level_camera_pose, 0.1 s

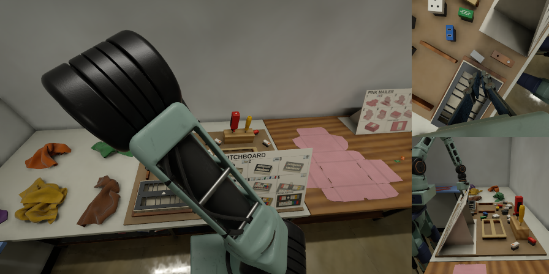R -89 679 326, 13 98 14, 75 0 -66, 7. Base. Camera 780, 0 73 69, 100 0 0
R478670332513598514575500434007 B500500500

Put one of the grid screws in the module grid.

R478671331513598514575500434006
